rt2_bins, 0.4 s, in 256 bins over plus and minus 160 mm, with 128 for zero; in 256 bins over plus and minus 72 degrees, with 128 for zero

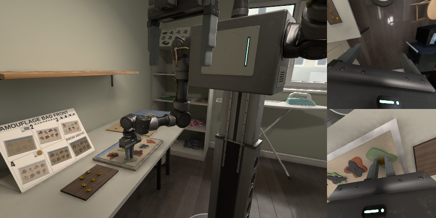R 299 -423 36, 0 0 -100, 98 21 0, 19. L 550 100 540, 0 0 -100, 0 100 0, 110. Base. Camera 803 311 524, -70 -67 -23, -70 72 2

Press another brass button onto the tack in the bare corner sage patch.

0 128 129 131 128 128 128 255 128 128 128 128 128 128 0 128 128 128
